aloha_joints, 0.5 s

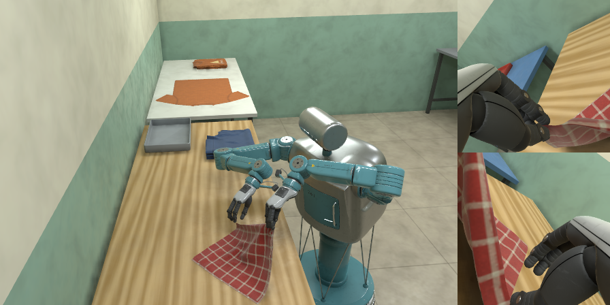R joints 101 39 -72 132 37 -96 77, 567 -107 87, 31 3 -95, 94 9 32, 34, tips 15 22 125, 21 71 126, 4 71 126. L joints 152 28 -108 111 74 -80 93, 601 106 198, 24 4 -97, -95 -17 -25, 0, tips 14 -40 124, 22 -53 126, 4 -52 126. Torso joints 108. Base. Camera 1362 815 1018, -56 -69 -46, -77 64 -2
[2.662, 0.483, -1.894, 1.930, 1.299, -1.390, 1.621, 0.00, 0.014, -0.040, 0.124, 0.022, -0.053, 0.126, 0.004, -0.052, 0.126, 1.757, 0.673, -1.260, 2.299, 0.648, -1.669, 1.344, 0.35, 0.015, 0.022, 0.125, 0.021, 0.071, 0.126, 0.004, 0.071, 0.126, 0.108, 0.000, 0.000, 0.000]

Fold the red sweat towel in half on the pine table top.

[2.657, 0.465, -1.890, 1.885, 1.313, -1.396, 1.597, 0.00, 0.016, -0.053, 0.120, 0.020, -0.041, 0.122, 0.005, -0.046, 0.123, 1.759, 0.672, -1.254, 2.290, 0.658, -1.663, 1.341, 0.35, 0.015, 0.022, 0.125, 0.022, 0.071, 0.125, 0.004, 0.071, 0.125, 0.108, 0.000, 0.000, 0.000]
